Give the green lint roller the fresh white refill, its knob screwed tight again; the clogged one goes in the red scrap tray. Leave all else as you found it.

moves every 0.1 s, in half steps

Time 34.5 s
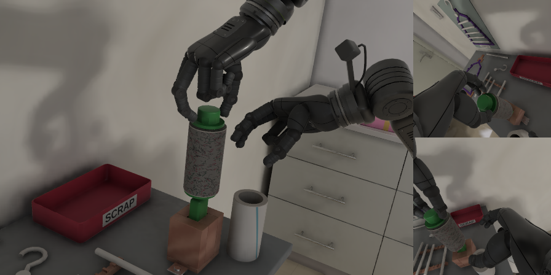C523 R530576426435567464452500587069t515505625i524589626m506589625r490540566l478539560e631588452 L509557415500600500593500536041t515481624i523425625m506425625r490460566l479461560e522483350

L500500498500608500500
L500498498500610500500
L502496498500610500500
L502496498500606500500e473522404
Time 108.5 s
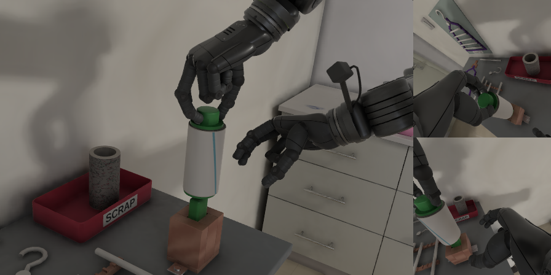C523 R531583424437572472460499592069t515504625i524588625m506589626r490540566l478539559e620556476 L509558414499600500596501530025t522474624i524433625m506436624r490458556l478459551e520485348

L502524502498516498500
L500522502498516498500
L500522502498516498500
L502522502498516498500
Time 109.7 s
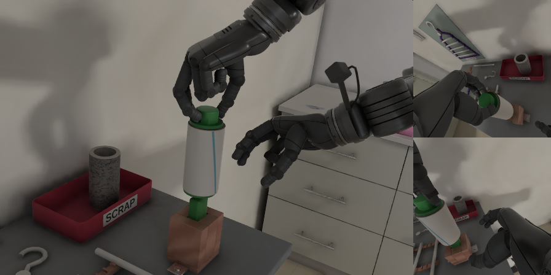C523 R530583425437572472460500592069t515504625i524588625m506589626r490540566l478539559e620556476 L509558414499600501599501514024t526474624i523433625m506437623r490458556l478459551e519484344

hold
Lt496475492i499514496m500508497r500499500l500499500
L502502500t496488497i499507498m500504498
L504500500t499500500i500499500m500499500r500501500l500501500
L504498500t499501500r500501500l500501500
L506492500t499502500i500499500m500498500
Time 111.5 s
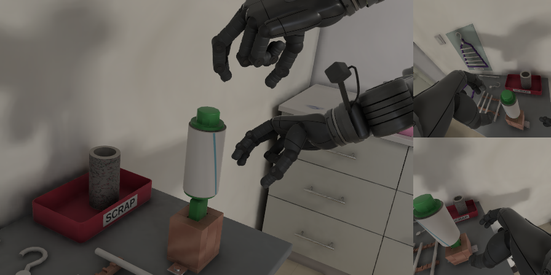C523 R530583425437572472460500592069t515504625i524588625m506589626r490540566l478539559e620556476 L520539400480595524597516515048t516485624i524422626m506422625r490460566l478460558e523471326

L502498498500500500500l501500501
L502498498
hold
Ll500501501
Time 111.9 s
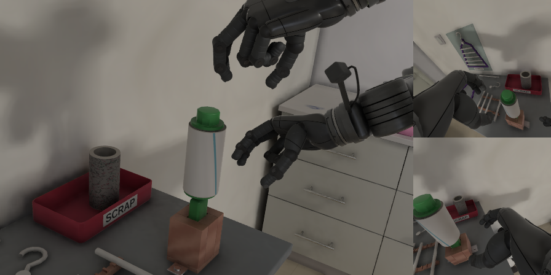C523 R530583425437572472460500592069t515504625i524588625m506589626r490540566l478539559e620556476 L520539400480595524597516515048t515485624i524422626m506422625r490460566l479460559e523471326

hold
hold
hold
hold
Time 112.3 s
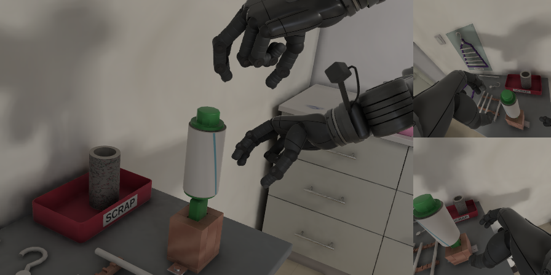C523 R530583425437572472460500592069t515504625i524588625m506589626r490540566l478539559e620556476 L520539400480595524597516515048t515485624i524422626m506422625r490460566l479461560e523471326

hold
hold
hold
hold
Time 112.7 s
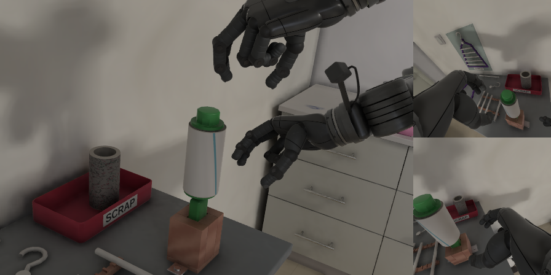C523 R530583425437572472460500592069t515504625i524588625m506589626r490540566l478539559e620556476 L520539400480595524597516515048t515485624i524422626m506422625r490460566l478461560e523471326

done
